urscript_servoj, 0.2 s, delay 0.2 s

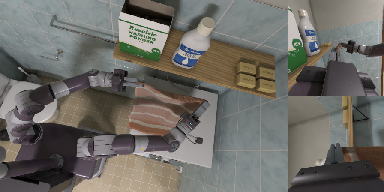R joints 74 4 17 89 -52 -58 -39, 346 -652 1374, 82 -48 30, 27 -14 -95, 5. L joints -48 27 2 74 -54 -51 35, 364 -359 1385, 1 -95 30, -93 -12 -34, 6. Torso joints 656. Camera 80 -358 2062, 32 -4 -95, 22 -97 11
servoj([1.2929, 0.0734, 0.3040, 1.5540, -0.8993, -1.0053, -0.6812]) # right
rq_move(242) # right
servoj([-0.8378, 0.4631, 0.0322, 1.2970, -0.9434, -0.8874, 0.6147]) # left
rq_move(238) # left
set_torso([0.656])

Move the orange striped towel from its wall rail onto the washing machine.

servoj([1.1365, 0.1530, 0.3853, 1.5491, -0.7553, -0.9570, -0.8990]) # right
rq_move(255) # right
servoj([-0.7743, 0.5607, 0.0850, 1.2666, -0.8752, -0.8538, 0.4508]) # left
rq_move(246) # left
